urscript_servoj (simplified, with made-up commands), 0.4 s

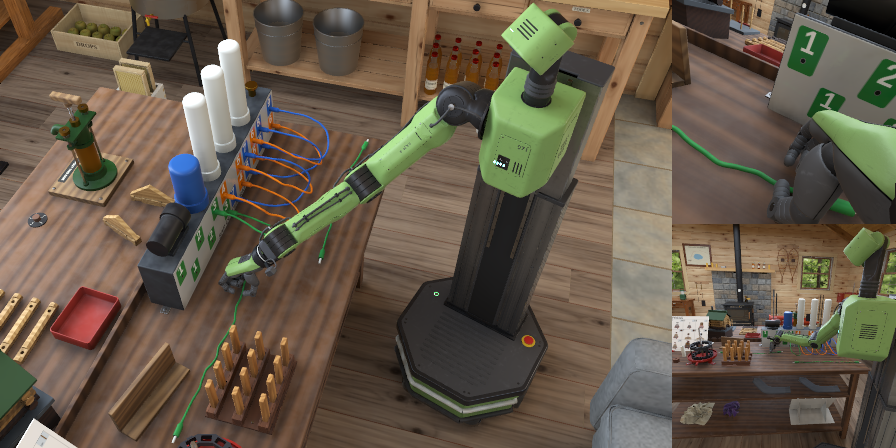R joints 26 31 62 -59 67, 598 -504 817, 25 6 -97, 37 -93 3, 10, tips 18 29 106, 18 64 108, 6 44 74, -10 40 66. Torso joints 726. Base. Camera 1324 284 2345, -54 -35 -76, -55 84 0
servoj([0.4541, 0.5344, 1.0743, -1.0235, 1.1675])
rq_move(229)
set_thumb([0.018, 0.029, 0.106])
set_index([0.018, 0.064, 0.108])
set_middle([0.006, 0.044, 0.074])
set_ring([-0.010, 0.040, 0.066])
set_torso([0.726])
set_base([0.000, 0.000, 0.0000])

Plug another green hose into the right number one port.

servoj([0.4828, 0.5138, 0.9634, -0.9608, 1.1754])
set_thumb([0.018, 0.029, 0.107])
set_index([0.018, 0.065, 0.108])
set_middle([0.006, 0.043, 0.074])
set_base([0.000, 0.000, 0.0003])
